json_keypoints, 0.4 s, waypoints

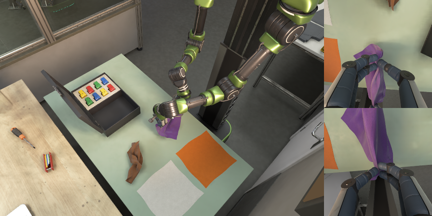R 386 -14 978, 0 0 -100, 0 -100 0, 0, tips 0 -8 144, 12 9 146, -12 8 146. L 577 -9 980, 0 0 -100, 1 -100 0, 0, tips 0 8 144, 12 -8 145, -12 -7 146. Base. Camera 1015 444 2084, -39 -39 -83, -74 67 3
{"right": {"points": [386.3, -13.4, 1098.2, 385.9, -3.5, 978.2, 386.0, -23.5, 978.2], "thumb": [0.0, -8.0, 143.9], "index": [11.5, 8.5, 145.7], "middle": [-11.5, 8.5, 145.8]}, "left": {"points": [576.8, -9.6, 1099.7, 577.1, -19.4, 979.6, 577.0, 0.6, 979.7], "thumb": [0.0, 7.6, 143.7], "index": [11.5, -8.4, 145.4], "middle": [-11.5, -7.3, 145.6]}, "base": [0.0, 0.0, 0.000]}

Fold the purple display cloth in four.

{"right": {"points": [387.0, -55.3, 1059.9, 386.6, -45.2, 939.9, 386.7, -65.9, 940.0], "thumb": [0.0, -7.0, 143.6], "index": [11.5, 8.1, 145.1], "middle": [-11.5, 7.6, 145.0]}, "left": {"points": [577.1, -51.1, 1059.4, 577.5, -62.1, 939.5, 577.3, -42.1, 939.3], "thumb": [0.0, 6.1, 142.6], "index": [11.5, -7.9, 145.2], "middle": [-11.5, -6.8, 144.9]}, "base": [-0.1, 0.1, 0.000]}
